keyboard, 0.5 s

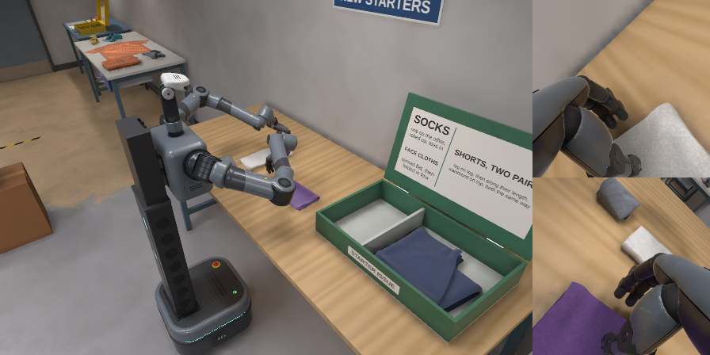R -19 1023 1550, 4 100 -6, -62 7 78, 47, tips 17 15 124, 26 78 125, 6 78 125, -15 78 121. L 31 1022 1837, -7 100 -3, -88 -7 -47, 46, tips 17 -16 124, 26 -78 125, 6 -79 125, -15 -78 121. Base. Camera 1076, -3 56 83, 100 6 0

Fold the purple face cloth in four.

R> a4 f17 s1 e1 z6 thumb 0 -3 0 index 0 2 0 middle 0 3 0 ring 0 3 0 L> d3 f16 w3 q1 z6 thumb 0 3 0 index 0 -3 0 middle 0 -2 0 ring 0 -3 0
